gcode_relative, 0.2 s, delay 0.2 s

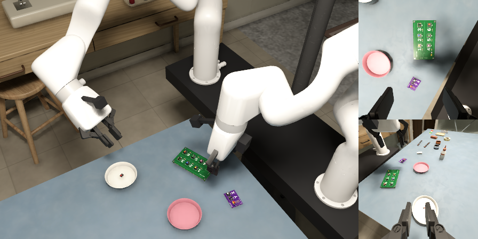R 580 -92 135, -27 76 -59, 94 33 0, 26. L 367 143 130, 2 -7 -100, -94 -33 0, 86. Camera 809 591 941, -38 -57 -73, -83 56 0

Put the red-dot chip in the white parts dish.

M2
